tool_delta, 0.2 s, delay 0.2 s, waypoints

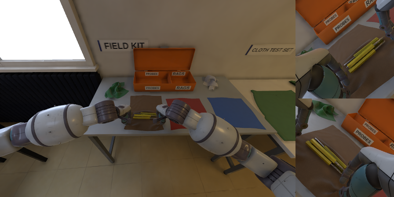R 85 584 382, 1 100 -2, -21 2 98, 8, tips 21 44 153, 30 73 155, 6 72 154. L -133 583 378, -1 100 -4, -20 -4 -98, 6, tips 21 -45 153, 30 -72 155, 5 -71 155. Base. Head 0 45. Camera 1447, 0 71 71, 100 0 0

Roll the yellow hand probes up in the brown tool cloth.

R502490492488501495512t501493500i500506500m500507500 L502508492512501505512t500507501i500494500m500493500 B500500500
